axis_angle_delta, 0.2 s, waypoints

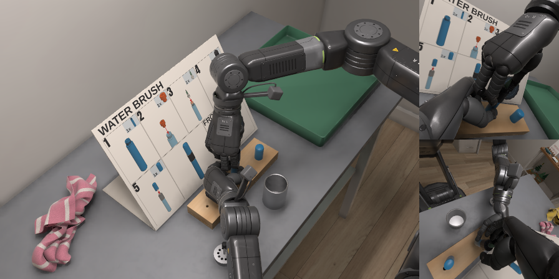R 501 -71 130, 6 -31 -95, -34 89 -31, 35, tips 15 22 124, 23 72 125, 6 72 125, -10 40 66, -21 39 60. L 501 -66 78, 9 -86 -50, -99 -11 0, 8, tips 17 -30 124, 17 -61 126, 6 -45 63, -10 -43 56, -22 -42 51. Camera 132 521 1008, 39 -52 -76, -82 -58 -2

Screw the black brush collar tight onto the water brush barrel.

right position: -0.1 0.0 0.0; rotation: 0.00 0.00 1.00 30.0; gripper: 3.5; thumb: 0.0 0.0 0.0; index: 0.0 0.0 0.0; ring: 0.0 0.0 0.0; little: 0.0 0.0 -0.1
left position: 0.0 0.0 0.0; gripper: 0.0; thumb: 0.4 -1.9 -0.6; index: 0.2 2.0 -0.7; middle: 0.0 0.0 0.0; ring: 0.0 0.0 0.0; little: 0.0 0.0 0.0
